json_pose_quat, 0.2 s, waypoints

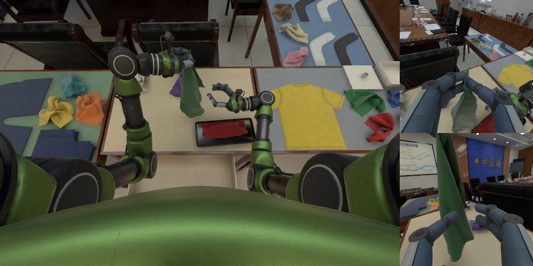R 538 -60 1010, 52 86 -2, 86 -52 0, 30, tips 0 -23 145, 12 24 146, -12 24 146. L 560 47 1196, 77 -44 -47, -50 -87 0, 0, tips 0 6 143, 12 -8 146, -12 -7 145. Base. Head 0 69. Camera 90 0 1638, 36 0 -93, 0 -100 0
{"right": {"position": [0.538, -0.060, 1.010], "rotation": [0.346, -0.620, -0.351, -0.611], "gripper": 0.030, "thumb": [0.000, -0.023, 0.145], "index": [0.012, 0.024, 0.146], "middle": [-0.012, 0.024, 0.146]}, "left": {"position": [0.560, 0.047, 1.196], "rotation": [0.132, 0.828, -0.222, 0.498], "gripper": 0.000, "thumb": [0.000, 0.006, 0.143], "index": [0.012, -0.008, 0.146], "middle": [-0.012, -0.007, 0.145]}, "base": [0.000, 0.000, 0.000], "head": [0.000, 1.198]}

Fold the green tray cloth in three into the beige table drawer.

{"right": {"position": [0.551, -0.038, 1.011], "rotation": [0.354, -0.614, -0.354, -0.611], "gripper": 0.021, "thumb": [0.000, -0.020, 0.144], "index": [0.012, 0.020, 0.146], "middle": [-0.012, 0.021, 0.146]}, "left": {"position": [0.559, 0.047, 1.196], "thumb": [0.000, -0.001, 0.140], "index": [0.012, -0.001, 0.143], "middle": [-0.012, -0.001, 0.143]}}
